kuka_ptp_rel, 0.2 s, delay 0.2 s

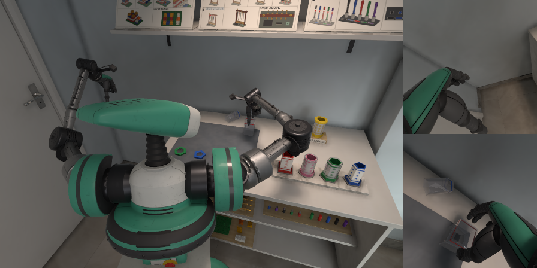R joints 124 63 -105 86 71 -64 48, 668 -399 100, -1 0 -100, 94 -35 -1, 64, tips 15 7 125, 24 87 125, 7 87 125, -10 40 66, -22 39 59. L joints 105 43 -42 73 58 -98 15, 669 328 286, 0 0 -100, -100 0 0, 96, tips 15 12 123, 21 -106 124, 4 -106 125, -13 -107 122, -28 -104 102. Torso joints 115. Base. Camera -386 -146 784, 81 2 -59, -1 -100 -5

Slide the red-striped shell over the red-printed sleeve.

R: PTP_REL {A1 -0.53, A2 -0.07, A3 -0.02, A4 -0.07, A5 -0.31, A6 0.45, A7 0.27}
R: GRIP(64.1)
